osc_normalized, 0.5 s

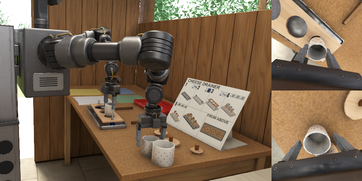R 403 -406 52, 0 0 -100, 99 -17 0, 97. L 406 6 102, 0 0 -100, 28 -96 0, 52. Base. Camera -161 -1194 458, 51 84 -19, 86 -51 6

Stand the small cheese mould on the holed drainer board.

[0.000, 0.000, 0.000, 0.000, 0.000, 0.000, -0.77, -0.002, 0.009, -0.057, 0.000, 0.000, 0.000, 0.15, 0.000, 0.000, 0.000]
